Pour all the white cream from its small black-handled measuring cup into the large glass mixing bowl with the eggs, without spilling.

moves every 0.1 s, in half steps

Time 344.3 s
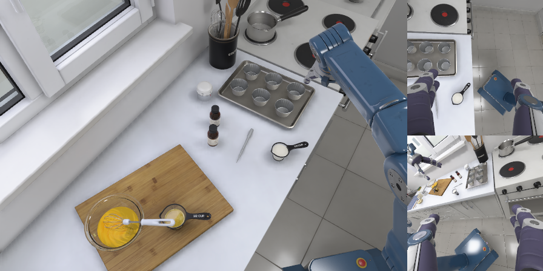C555 R709658424419557510539541582126t500425646i512574647m488574647e769619333 L589662400537587532577490437126t500575645i512426647m488426647e587608297

R501500496 L501500496
L500498497
L507502504503496497500
R503498494 L518510516507492493500
L528516529511488491500
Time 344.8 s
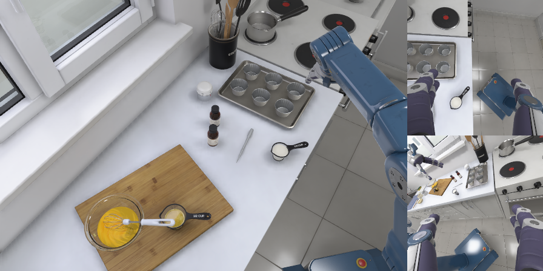C555 R709658424419557510539542582126t500425646i512574647m488574647e769619333 L591664403539585535579489440126t500575645i512426647m488426647e588608298

L535524538514482488500
L540530548516474482500
L539538552518466481500
L530546553518456481500
L517556546515448481500
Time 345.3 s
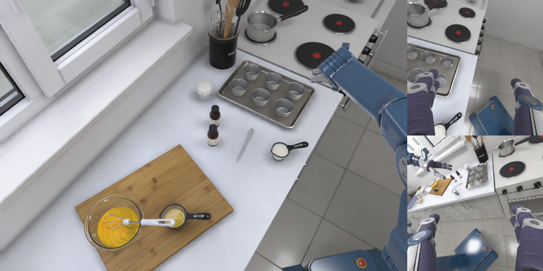C555 R709658424419557510540542582126t500425646i512574647m488574647e768619333 L600674417536573558592483464126t500575645i512426647m488426647e593607301

L499566537512440484500
L478574521509434487500
L459582497504428493500
L442590474499426499500
L433592449495426506500
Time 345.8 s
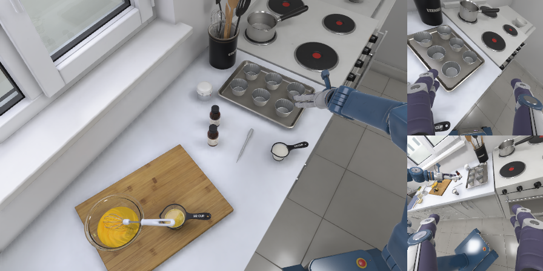C555 R709658424419557510540542582126t500425646i512574647m488574647e768619333 L590695419500569572595477522126t500575645i512426647m488426647e599606306

L426590427491428510500
L427580411489434515500
L431570401487440518500
L442552403485448519500
L454540411487458518500
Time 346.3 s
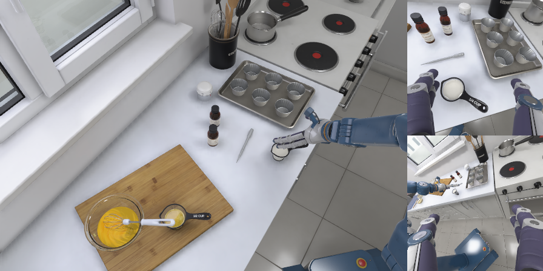C555 R709658424419557510540542582126t500425646i512574647m488574647e768619333 L571712397456572553572493569126t500575645i512426647m488426647e604606309

L469526430488470513500
L480514454492480509500
L489506476
hold
hold
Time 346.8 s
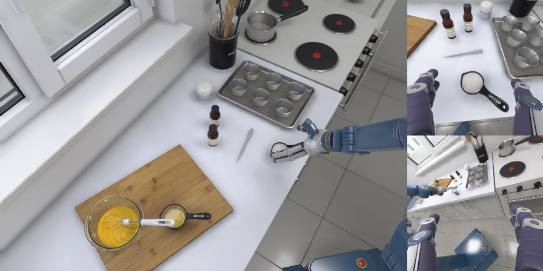C555 R709658424419557510540542582126t500425646i512574647m488574647e768619333 L567715389447572544564500577126t500575645i512426647m488426647e607607311

hold
L501498496
hold
L501498493
L500498492
hold
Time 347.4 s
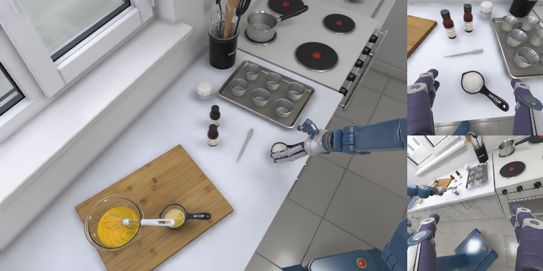C555 R709658424419557510540542582126t500425646i512574647m488574647e769619333 L568715389447572544564500577126t500575645i512426647m488426647e607606310

hold
L501498496
Lt500498500i500502500m500502500
L501504496t500488500i500512500m500512500
L500510497500498500500t500488500i500512500m500512500
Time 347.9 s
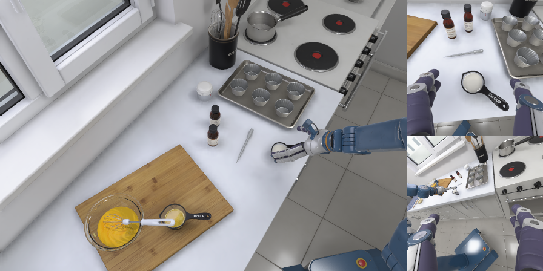C555 R709658424419557510540542582126t500425646i512574647m488574647e768619333 L568715389447572544564500577123t500571646i512431647m488431647e607606311

L499518499500492500500t500490500i500511500m500511500
L499524499500488500500t500493500i500511500m500511500
L499530499500482500500t500494500i500511500m500511500
L497532500501476501500t500495500i500509500m500509500
L496536502501474501500t500494500i500504500m500504500
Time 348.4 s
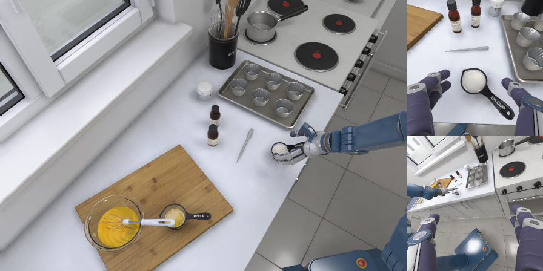C555 R709658424419557510540542582126t500425646i512574647m488574647e769619333 L567722389441572537553500585091t500557646i512449647m488449647e614610321

L494540500499476501500t500494500i500499500m500499500
L493540502500482500500t500494501i500507500m500507500
L493536499500492500500t500498500i500502500m500502500
L494526497t500498500i500503500m500503500
L496518496t500485498i500510499m500510499
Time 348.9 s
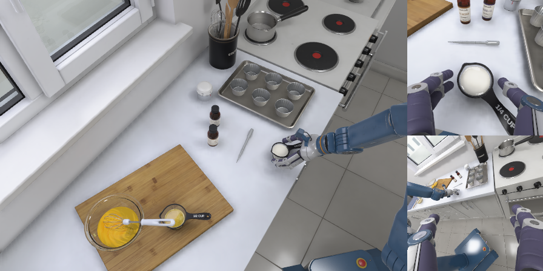C555 R709658424419557510540542582126t500425646i512574647m488574647e769619333 L565731390437572529542501591081t500551646i512453647m488453647e615617332

L498510496t500499499i500498500m500498500
Li500496500m500496500
Lt500507500
hold
Lt500497500i500502500m500502500
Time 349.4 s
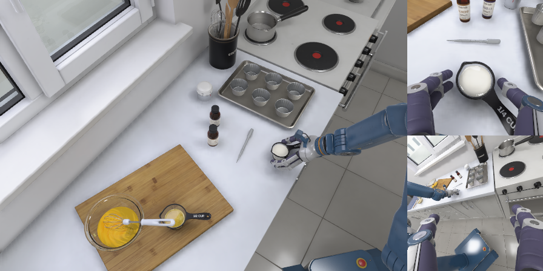C555 R709658424419557510540542582126t500425646i512574647m488574647e769619333 L565733390437572529542501591080t500549646i512452647m488452647e614618333

Lt500494500i500504500m500504500
Li500504500m500504500
Li500505500m500505500
Li500505500m500505500
Lt500496500i500505500m500505500
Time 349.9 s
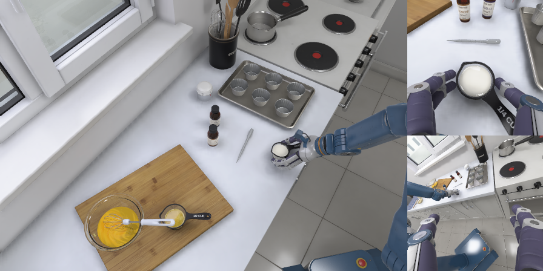C555 R709658424419557510540542582126t500425646i512574647m488574647e769619333 L565733390437572529542501591068t500544646i512458647m488458647e614618333

Lt500496500i500505500m500505500
Lt500495500i500505500m500505500
Lt500495500i500505500m500505500
Lt500495500i500505500m500505500
Lt500495500i500505500m500505500
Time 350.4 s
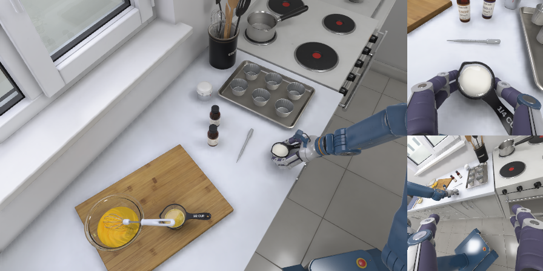C555 R709658424419557510540542582126t500425646i512574647m488574647e769619333 L565733390437572529542501591054t500536646i512465647m488465647e614618333

Lt500495500i500505500m500505500
Lt500495500i500505500m500505500
Lt500495500i500506500m500506500
Lt500499500i500501500m500506500
Lt500501500m500506500
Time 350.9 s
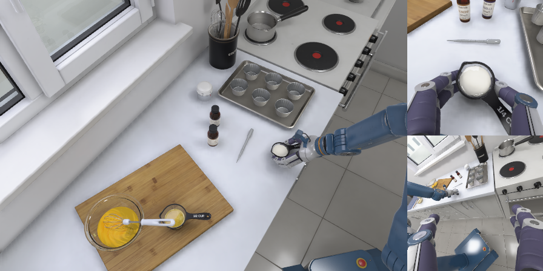C555 R709658424419557510540542582126t500425646i512574647m488574647e769619333 L565733390437572529542501591045t500532646i512469647m488472647e614618333

Lt500496499i500503499m500502499
Lt500491498i500507498m500503498
Lt500486497i500509498m500506498
L500494497i500509498m500508498
L500484497
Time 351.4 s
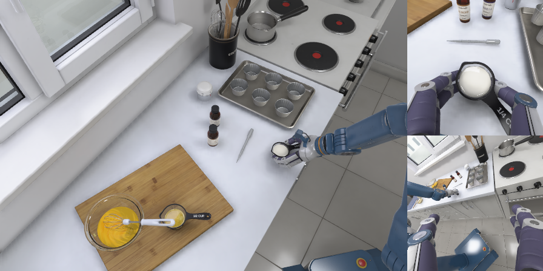C555 R709658424419557510540542582126t500425646i512574647m488574647e769619333 L565732390437572529542501591042t500530645i512470647m488472646e614618333

L496472496i500510498m500509498
L491460495
L477450495500498500500
L463444496
L443442494500494500500
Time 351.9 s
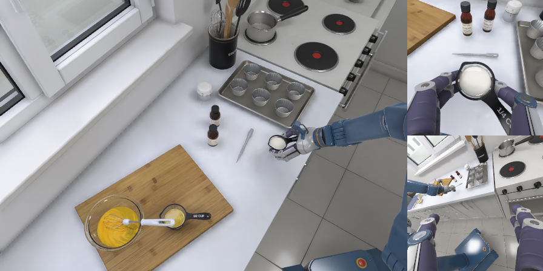C555 R709658424419557510539542582126t500425646i512574647m488574647e769619333 L559720390437572528541501591042t500531645i512470647m488473646e607612323

L425442493501488501500
L412450489501482501500
L407456485500476500500
L407462480499474501500
L406464478500472503500
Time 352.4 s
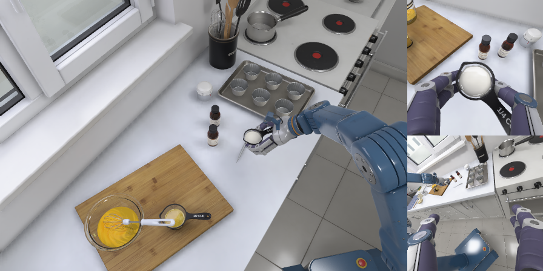C555 R709658424419557510539542582126t500425646i512574647m488574647e769619333 L536709388433573517525500597042t500530645i512470647m488473646e580614310

L405468473500472503500
L402470467500472503500
L404474463500472503500
L404474460500472503500
L406476457500472503500
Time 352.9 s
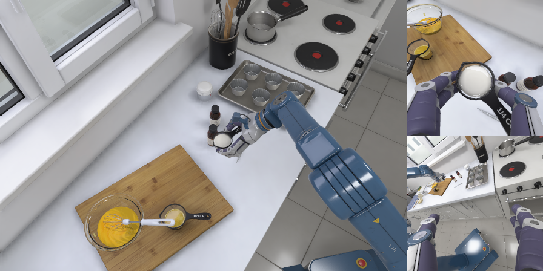C555 R709658424419557510539542582126t500425646i512574647m488574647e769619333 L512703380431573501501500600042t500530645i512470647m488473646e563624302

L409476454499472501500
L407478450499472501500
L410480447500474503500
L410482441500474503500
L411482437499472504500
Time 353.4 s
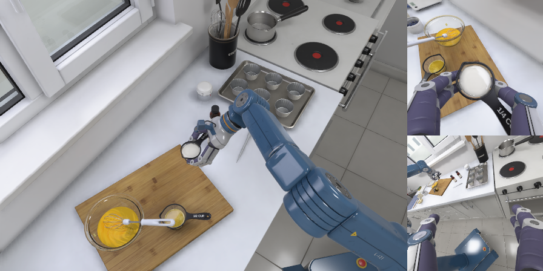C555 R709658424419557510539542582126t500425646i512574647m488574647e769619333 L488698368433573485478500598042t500530645i512470647m488473646e553633298

L415484435497472503500
L417486434499474501500
L418488433500474503500
L421490430500474503500
L423494427499474504500
